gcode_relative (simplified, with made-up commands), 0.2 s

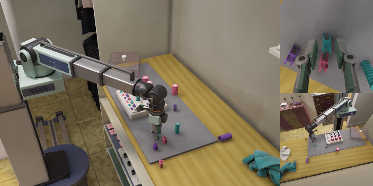R 495 -635 910, 0 0 -100, 76 65 0, 30. Base. Camera 71 -1564 1854, 29 77 -57, 93 -37 -3

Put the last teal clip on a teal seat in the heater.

G91 G1 X0.0 Y0.0 Z-0.7
